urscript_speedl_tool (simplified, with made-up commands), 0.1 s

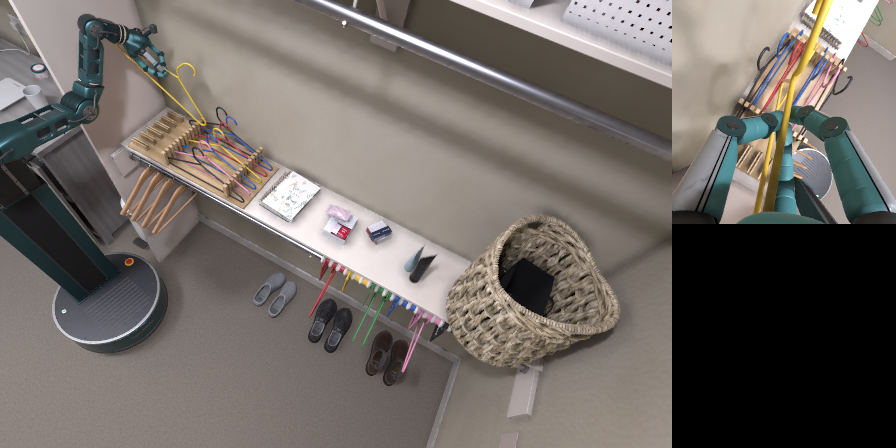R -511 932 1215, 61 78 -9, -35 17 -92, 2, tips 0 -5 150, 9 5 155, -11 6 154. Base. Camera 2320, 11 83 54, 99 -14 0

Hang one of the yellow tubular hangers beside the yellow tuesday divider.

speedl(in_tool([0.003, 0.028, -0.003, -0.02, 0.04, 0.09]), a=5)
rq_move(254)
set_thumb([0.000, 0.000, 0.000])
set_index([0.000, 0.000, 0.000])
set_middle([0.000, 0.000, 0.000])
set_base([0.000, 0.000, 0.00])
